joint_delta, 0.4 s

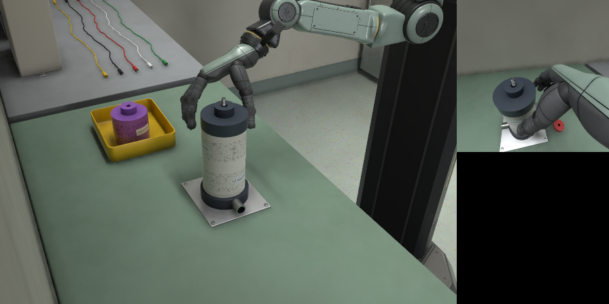R joints 34 -4 109 18 -59 26, 559 -199 989, 44 36 -82, 63 -78 0, 102, tips 19 -4 149, 27 117 150, 5 117 150, -17 118 146. Torso joints 811. Camera 1242 373 1516, -64 -52 -56, -63 78 0

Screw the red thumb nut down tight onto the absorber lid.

R492520477393456450499t500500500i500501500m500500500r500500500
